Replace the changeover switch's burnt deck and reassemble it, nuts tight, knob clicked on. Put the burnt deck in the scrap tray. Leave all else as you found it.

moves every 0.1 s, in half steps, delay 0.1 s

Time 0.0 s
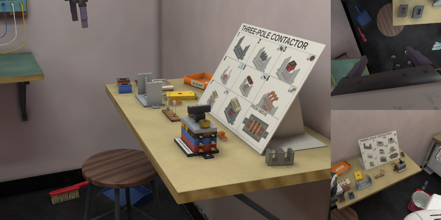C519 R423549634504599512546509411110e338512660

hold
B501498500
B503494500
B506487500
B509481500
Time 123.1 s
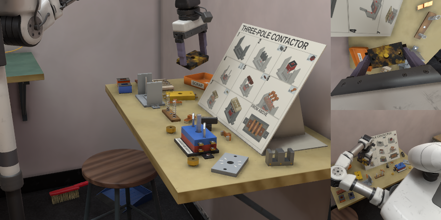C519 R522569580514598510441517421092e437511622

R544500623492414482500
R546502622492418482500
R546512616491424484500
R544530604491430484500
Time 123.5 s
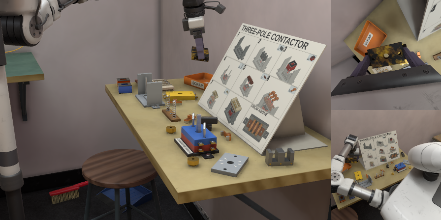C519 R530569606519597513501513401092e433514625

R536556582491438484500
R525576559492446486500
R516580532493458489500
R509572510495468492500
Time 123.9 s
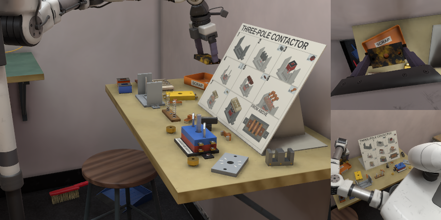C519 R537580624522596516547504412092e435521626

R504552500498482495500
R501532498499494497500
R501514498
R500504500
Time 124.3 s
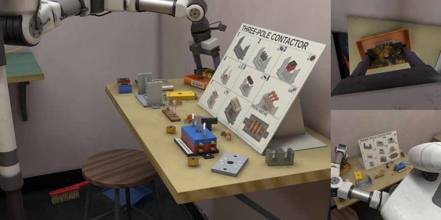C519 R539592626523596517560500420092e435527627

hold
hold
R500508506
R500516513
R500526511
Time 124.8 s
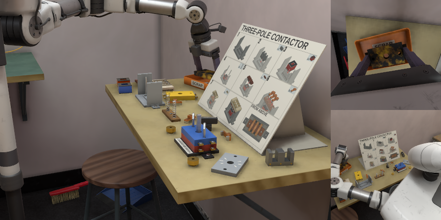C519 R539593626523596517560500420092e435528627

R500530504502502501500
R501528498
R501520498
R498514499
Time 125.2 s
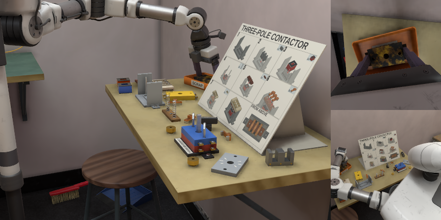C519 R539599628523596517559500419092e436531627

R498512499
R500508500
hold
hold
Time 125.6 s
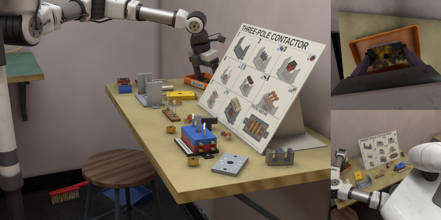C519 R539602628523596517559500419092e436532627

R500502500
R500504500
hold
hold
R500500500500500500500
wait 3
R500500500500500500510
R500500500500500500509
hold
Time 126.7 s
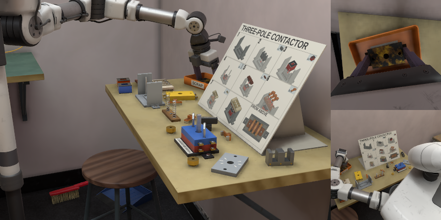C519 R539602628524595518559500419092e436532627

hold
R500496500
R500484500
R498468499
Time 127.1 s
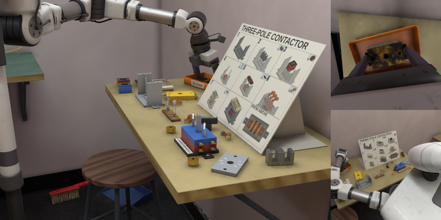C519 R539602628524596518559500419101e436532627

R498452499499504502500
R495438492499508502494
R486428475499514502500
R474430454499522504493
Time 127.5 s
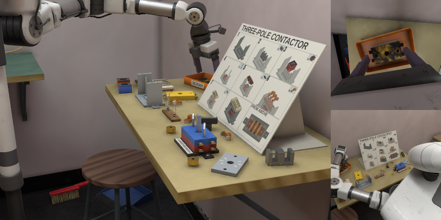C519 R538592627524596517557500418095e435527627

R463446433499526504500
R454468419499528504494
R446488409497532503500
R445502407497532503494
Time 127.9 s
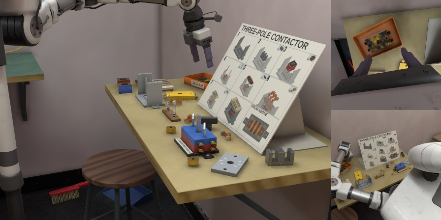C519 R531581614524596512541501409082e429520628

R448520410497530503500
R455538421499528504495
R465558440499524504500
R477564459497520501500
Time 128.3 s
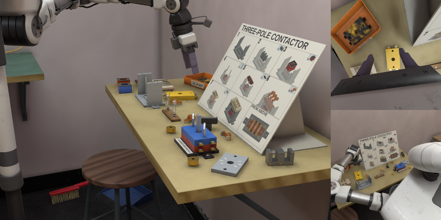C519 R521584596524597506521501402071e424520630

R489556479497512501500
R496542492498506499500
R501528498500502500500
R500518500
